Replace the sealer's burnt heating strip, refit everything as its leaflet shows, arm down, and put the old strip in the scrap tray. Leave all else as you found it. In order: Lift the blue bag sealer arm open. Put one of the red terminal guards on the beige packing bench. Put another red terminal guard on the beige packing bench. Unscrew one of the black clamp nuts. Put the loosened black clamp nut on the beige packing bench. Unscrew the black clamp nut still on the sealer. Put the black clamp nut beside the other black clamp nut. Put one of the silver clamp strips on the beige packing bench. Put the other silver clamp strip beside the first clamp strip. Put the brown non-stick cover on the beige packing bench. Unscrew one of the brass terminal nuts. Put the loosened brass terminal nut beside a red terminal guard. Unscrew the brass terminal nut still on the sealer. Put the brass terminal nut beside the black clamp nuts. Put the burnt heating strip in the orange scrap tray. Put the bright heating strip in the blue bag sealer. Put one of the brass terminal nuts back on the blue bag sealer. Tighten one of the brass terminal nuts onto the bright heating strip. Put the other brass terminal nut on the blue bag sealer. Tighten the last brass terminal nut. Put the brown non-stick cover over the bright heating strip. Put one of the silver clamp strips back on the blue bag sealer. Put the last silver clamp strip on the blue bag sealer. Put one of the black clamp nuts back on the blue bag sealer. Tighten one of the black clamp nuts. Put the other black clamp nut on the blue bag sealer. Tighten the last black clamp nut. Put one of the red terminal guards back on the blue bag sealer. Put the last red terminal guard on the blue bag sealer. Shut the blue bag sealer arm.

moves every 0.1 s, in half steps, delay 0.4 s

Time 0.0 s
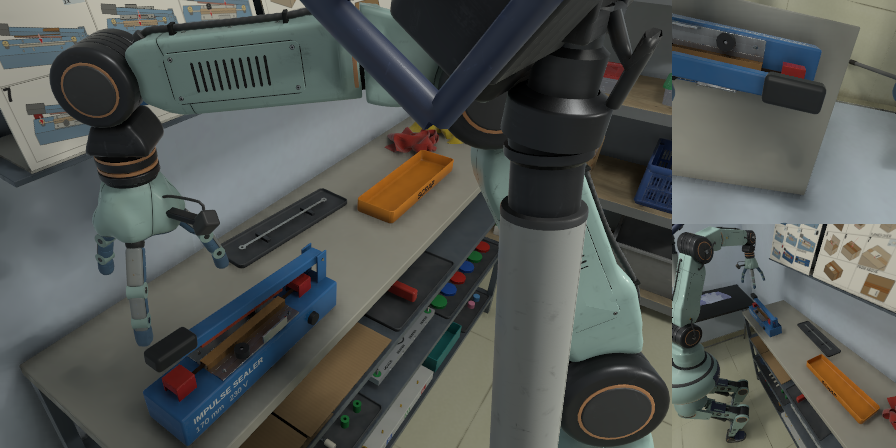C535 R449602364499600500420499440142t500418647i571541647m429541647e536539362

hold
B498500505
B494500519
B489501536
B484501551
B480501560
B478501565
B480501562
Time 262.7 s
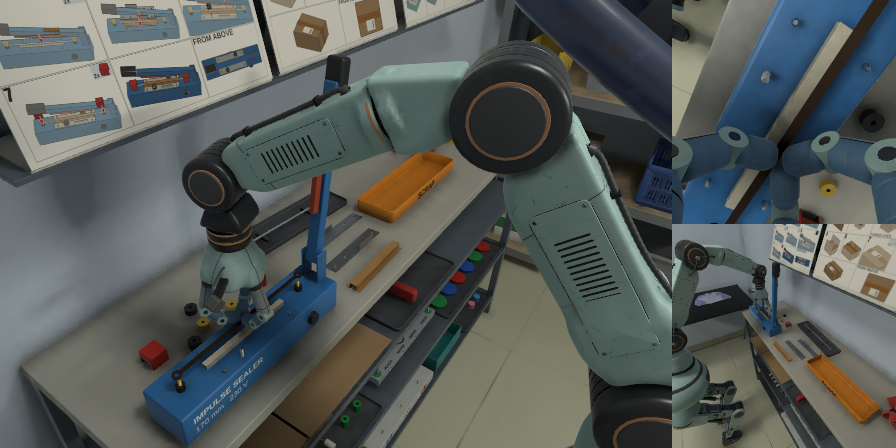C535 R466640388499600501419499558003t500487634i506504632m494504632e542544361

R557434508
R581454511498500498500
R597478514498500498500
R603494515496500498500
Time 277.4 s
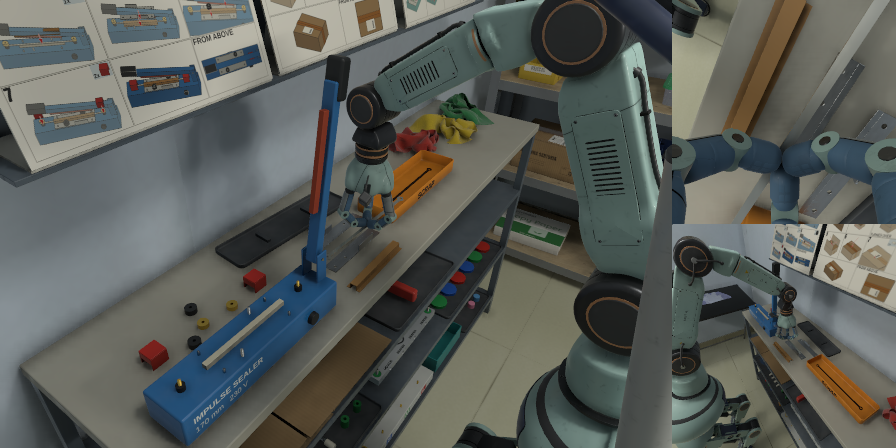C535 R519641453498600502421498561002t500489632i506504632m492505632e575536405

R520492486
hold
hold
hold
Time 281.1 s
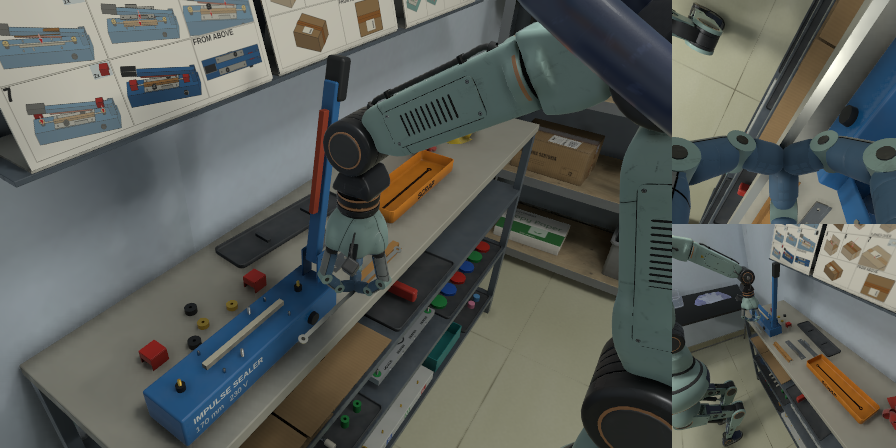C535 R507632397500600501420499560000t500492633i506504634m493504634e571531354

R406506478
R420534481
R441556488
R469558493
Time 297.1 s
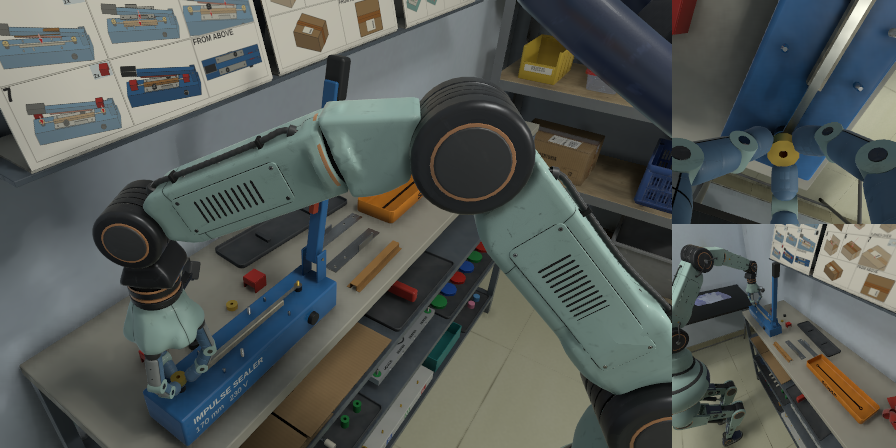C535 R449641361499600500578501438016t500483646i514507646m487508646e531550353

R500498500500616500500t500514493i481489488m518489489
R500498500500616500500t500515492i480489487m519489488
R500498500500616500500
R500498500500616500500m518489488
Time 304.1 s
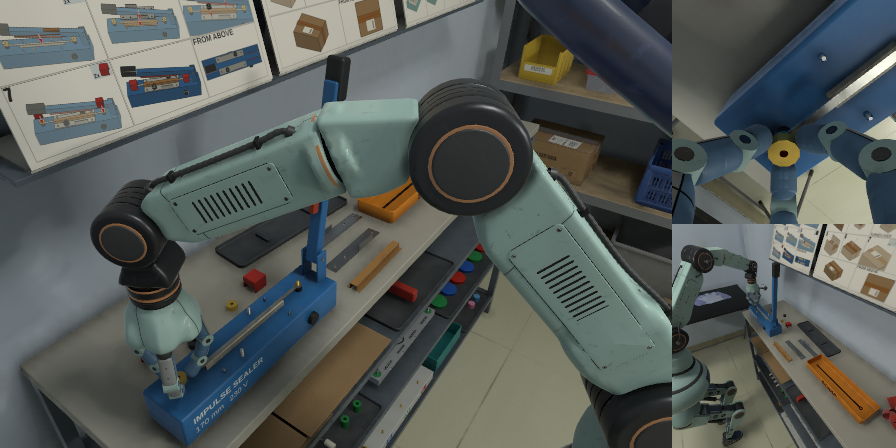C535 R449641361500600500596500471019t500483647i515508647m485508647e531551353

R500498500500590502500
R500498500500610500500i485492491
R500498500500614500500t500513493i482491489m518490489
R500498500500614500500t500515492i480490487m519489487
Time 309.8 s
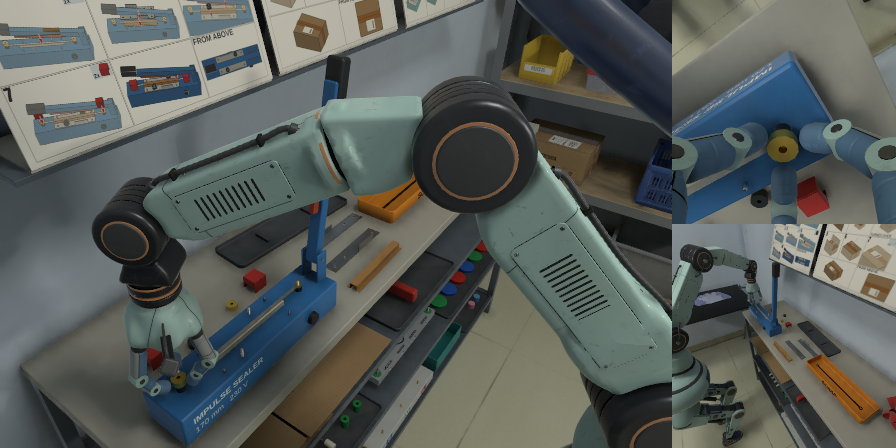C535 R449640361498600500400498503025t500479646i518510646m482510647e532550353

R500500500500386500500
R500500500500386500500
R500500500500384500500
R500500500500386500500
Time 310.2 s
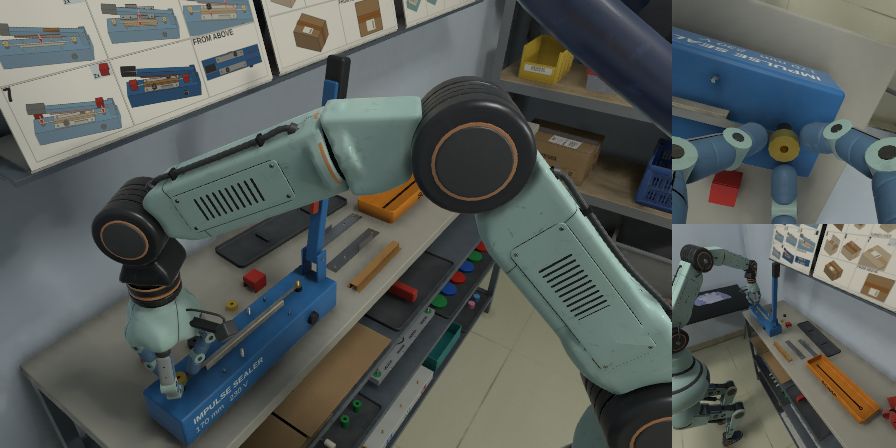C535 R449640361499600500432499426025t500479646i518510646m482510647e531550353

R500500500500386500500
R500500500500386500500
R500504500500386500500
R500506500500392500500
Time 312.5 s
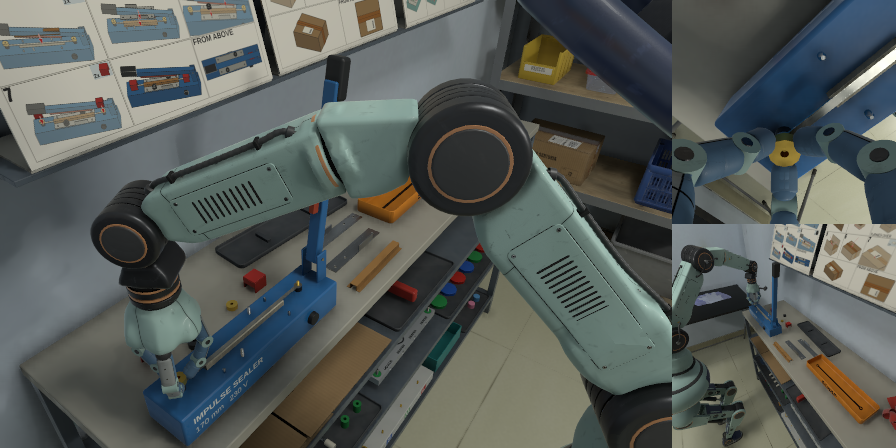C535 R449641361500600500594500465015t500485645i514507646m487508646e531551353

R500498500502616500500i479490487
R500498500500612500500
R500500500500614500500
R500500500500616500500
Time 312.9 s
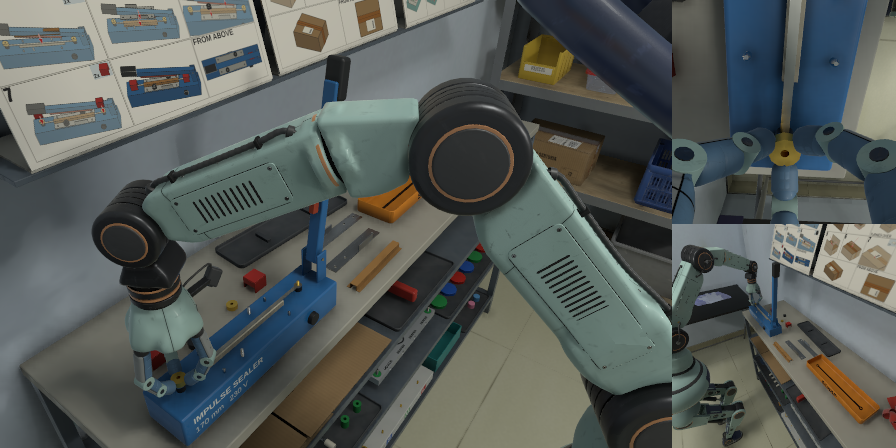C535 R449641361499600500538500407015t500485645i514507646m487508646e531551354

R500498500500616500500
R500498500500614500500
R500500500500614500500
R500500500500614500500
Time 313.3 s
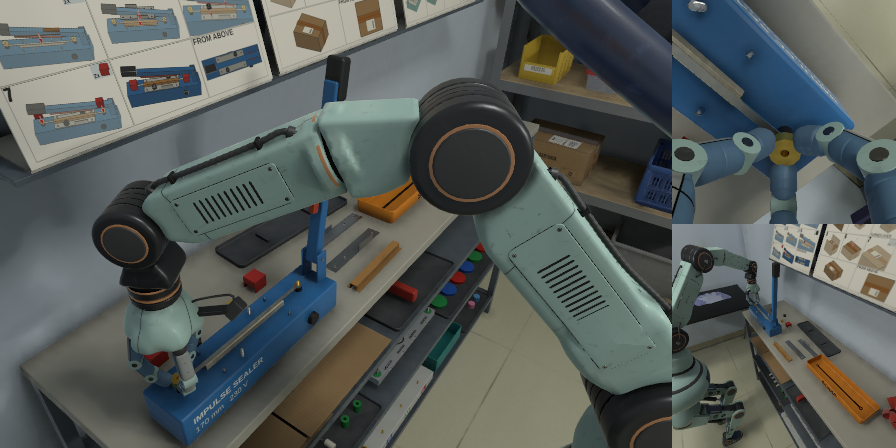C535 R449641361499600500454500411014t500485645i514507646m487507646e531551353

R500498500500616500500
R500498500500614502500
R500498500500614502500
R500498500500614500500
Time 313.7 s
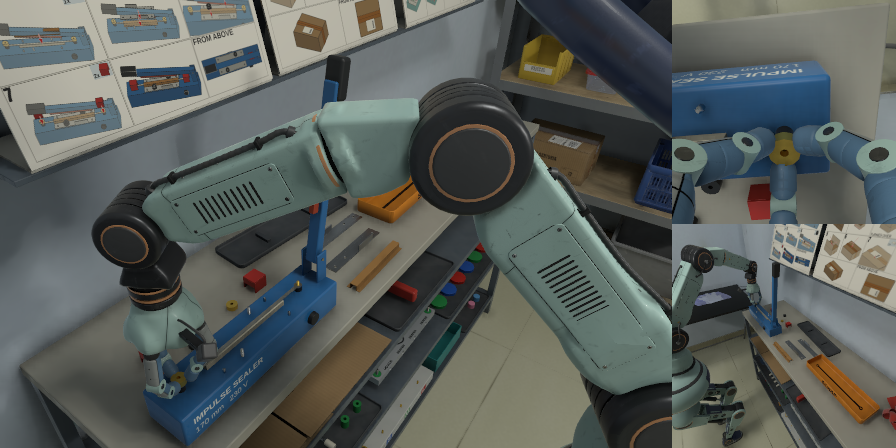C535 R449641361499600500403499477014t500485645i514507646m487507646e531551353

R498500500500614500500
R498500500500614500500
R498498500500616500500
R498498500500616500500
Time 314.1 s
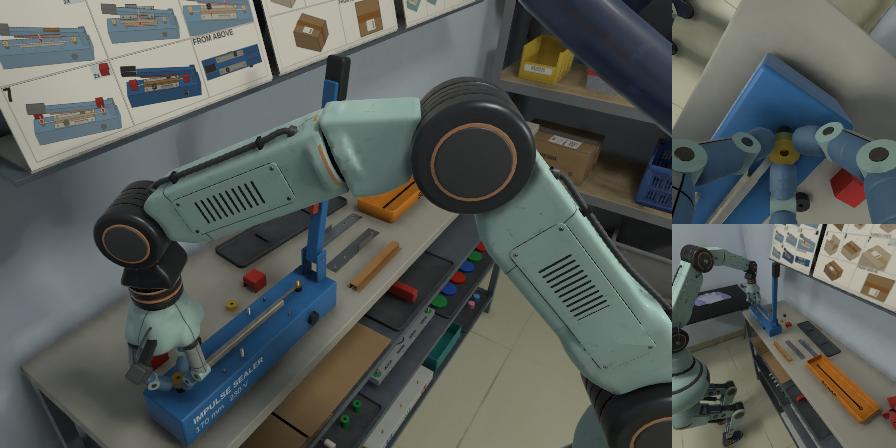C535 R449641361499600500419499559014t500485646i514507646m487507646e531550353

R498500500500614500500t500515492m519490489
R498500500502616500500
R498498500502616500500
R500498500500614502500
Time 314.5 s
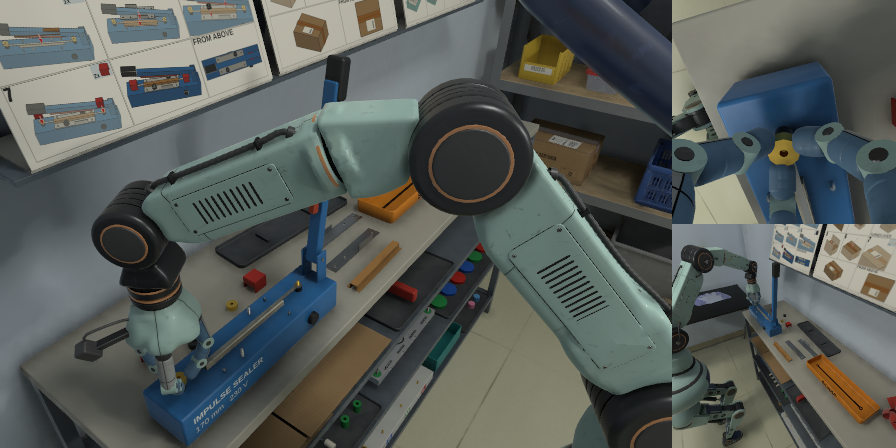C535 R449641361500600500492500600014t500485646i513507646m486507646e531551353

R500500502500604502500m520490487
R500498502500568500500
hold
hold
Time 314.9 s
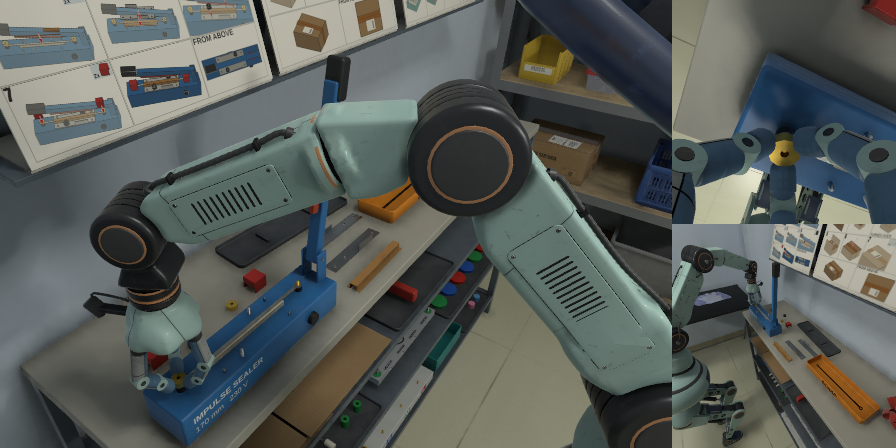C535 R449641361500600500571500570014t500485645i513507646m486507646e531551353

hold
Rt500507497i489495495m510495495
Rt500501500i499500500m501500500
Rt500498500i502501500m498501500
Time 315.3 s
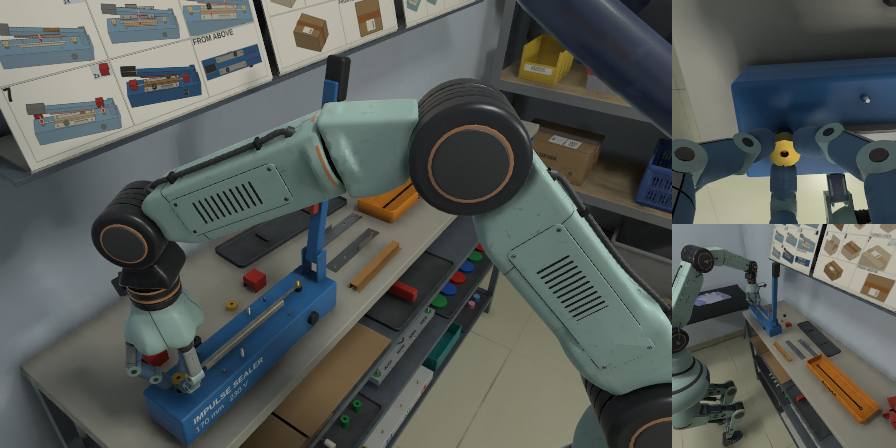C535 R449641361500600500593500536014t500485645i513507646m487507646e531551353

R500500500t500497500i503502500m498501500
hold
hold
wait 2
R500498500500474500500
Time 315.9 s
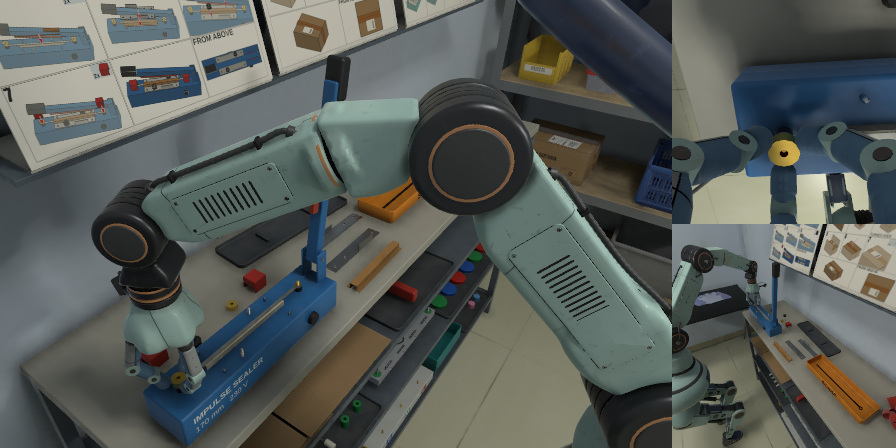C535 R449641361500600500593500537021t500482646i516509646m484509647e531551353

R500496500500428500500
R500494500500398500500
R500496500500388500500t500499500m499501500
R500500500500386500500t500498500i501500500m498501500
R500500500500386500500i501501500
R500500500500384500500
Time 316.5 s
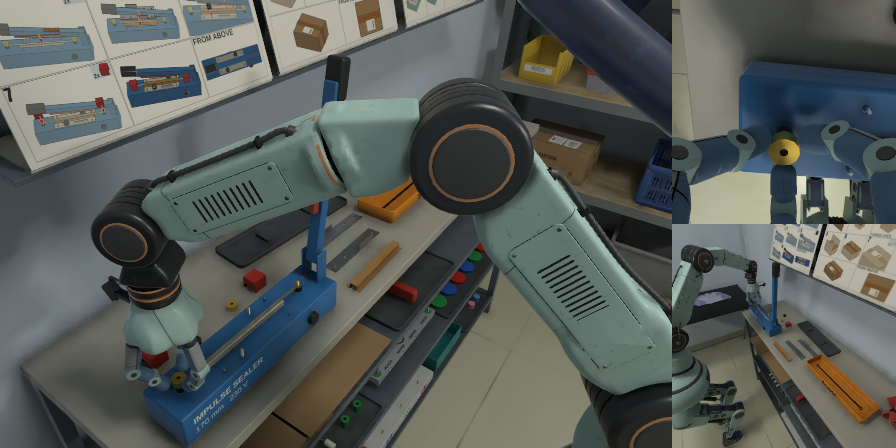C535 R449641361500600500581500559021t500482646i517510646m484509646e531551353

R500500500500384500500
R500500500500386500500
R500500500500386500500
R500500500500386500500i501500500
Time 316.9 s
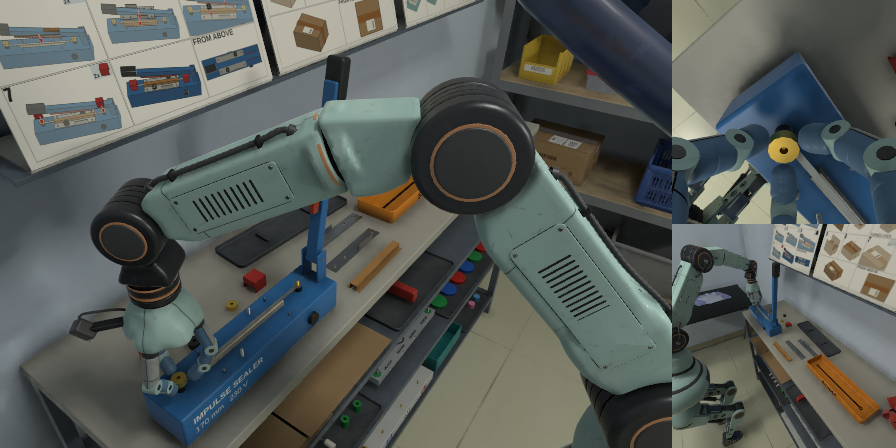C535 R449640361499600501509499600024t500480646i517510646m482510646e531550353

R500500500500386500500
R500500500500386498500
R500500500500386498500t500499501
R500500500500384500500
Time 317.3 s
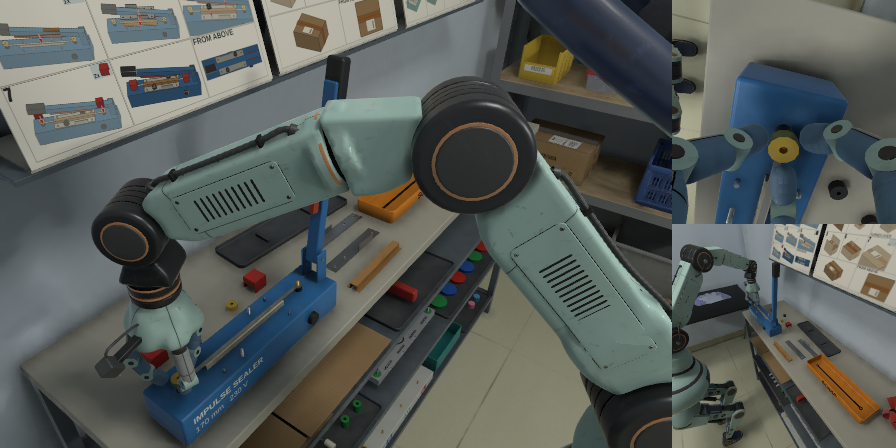C535 R449640361499600501430499571025t500480646i518510646m482510647e531550353

R500500500500386500500
R500500500500386500500
R500500500500386500500
R500500500500386500500
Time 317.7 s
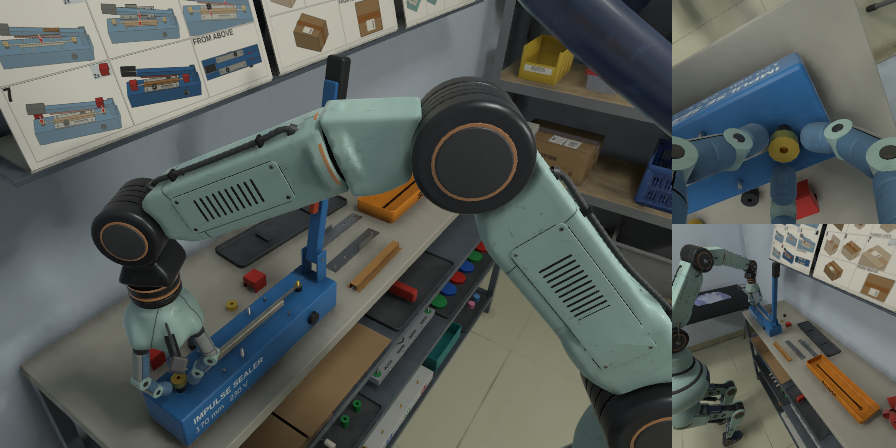C535 R449640361499600500400499493026t500480646i518510646m482510647e531550353

R500500500500386500500
R500500500500386500500
R500500500500386500500
R500500500500386500500
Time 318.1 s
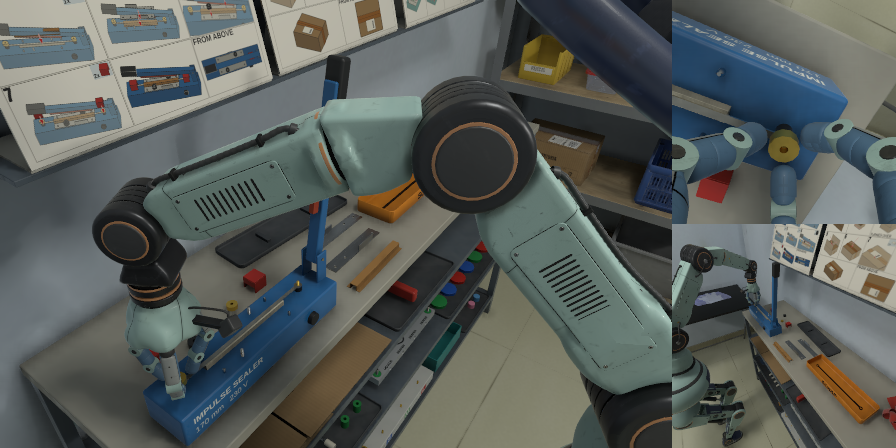C535 R449640361499600500441499419026t500479647i518510646m482510647e531550353

R500500500500384500500
R500502500500386500500
R500506500500386500500
R500506500500410500500
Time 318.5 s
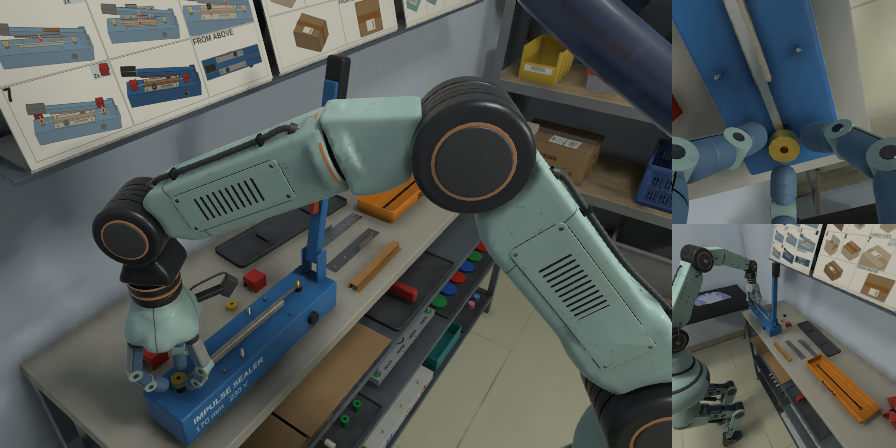C535 R449640361499600500522500403026t500479647i518510646m482510647e531550353

R500502500500456500500
hold
hold
Rt500506500i496498500m504498500
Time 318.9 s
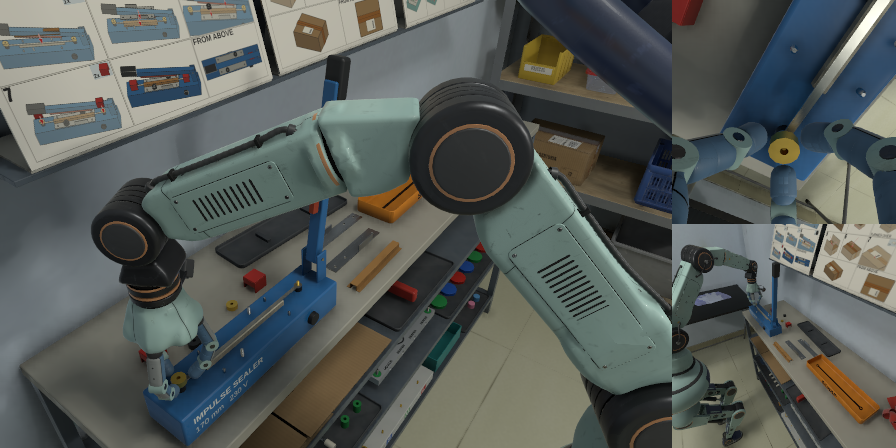C535 R449641361500600500589500454026t500479647i518510646m482510647e531551354

hold
Rt500506500m504498500
Rt500504500i496498500m505498500
Rt500501499i496498500m500500499
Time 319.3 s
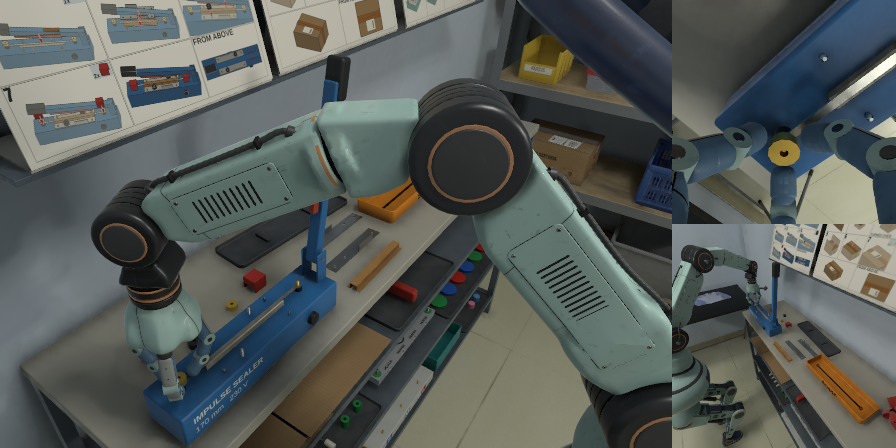C535 R449641361500600500596500472026t500479647i518510646m482510647e531551354

Rt500505497i495497497m506497497
Rt500512494i488493493m513492492
Rt500517492i483490489m519489489
R500500500500508500500t500513494i487492492m515491491
R500500500500548500500m514491492
R500498500500590500500
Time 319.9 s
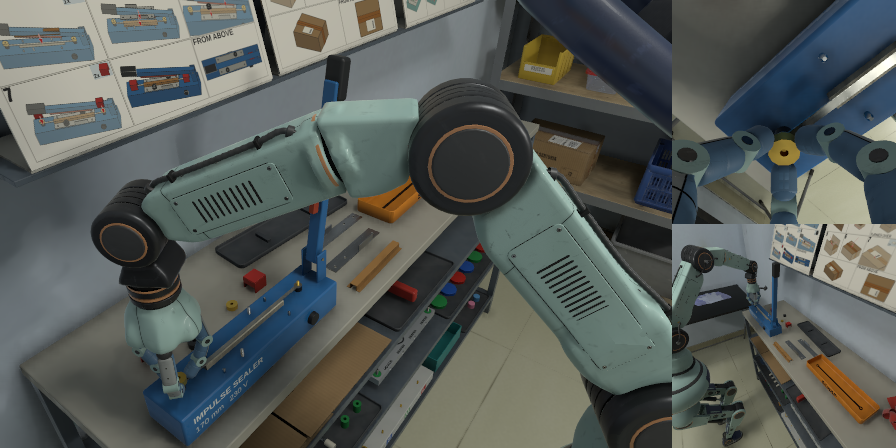C535 R449641361500600500596500472017t500484647i514508647m485509647e531551354

R500498500500610500500i486491491m514489491
R500500500502614500500t500515493i483490490m516488490
R500500500502614500500t500516491i481489488m518487488
R500498500500614500500t500517491i480489487m519486487
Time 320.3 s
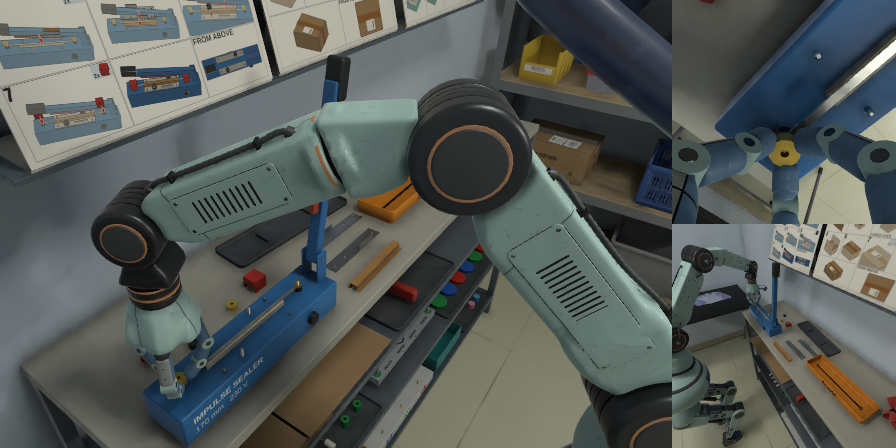C535 R449641361500600500591500457015t500486646i513508646m487509646e531551354

R500498500500614500500
R500500500500614500500
R500498500500616500500
R500498500500614500500
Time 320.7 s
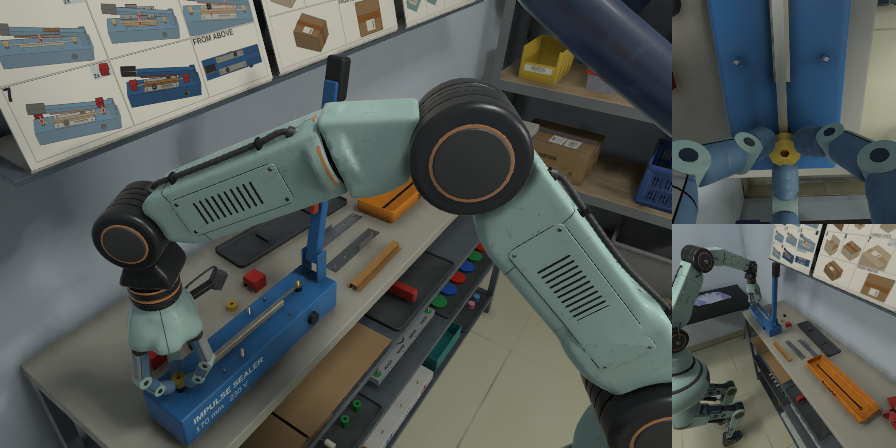C535 R449641361499600500528501404014t500486646i514508646m487508646e531551353

R500500500500614500500
R500498500500614500500
R498498500500614500500
R498498500500614502500i481488488
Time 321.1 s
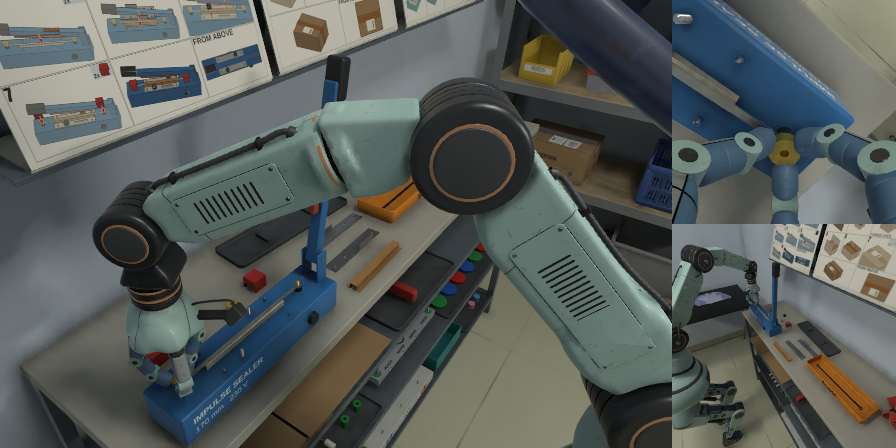C535 R449641361499600500445500416014t500486646i513508646m487508646e531551353

R500498500500616502500
R500498500500614500500
R498500500500614500500
R500498500500614500500
